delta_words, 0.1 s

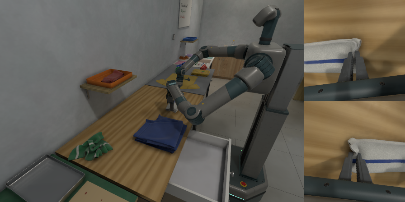R 245 710 1364, -10 97 -22, -36 -24 -90, 11. L 170 709 1157, 9 97 23, -35 24 -90, 7. Base. Camera 1479, 0 48 88, 100 1 0

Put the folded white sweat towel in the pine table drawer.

R up 10 away 1 tipnear 2 close 6 L left 1 up 9 near 1 tipaway 2 tipright 1 close 1 B500500500
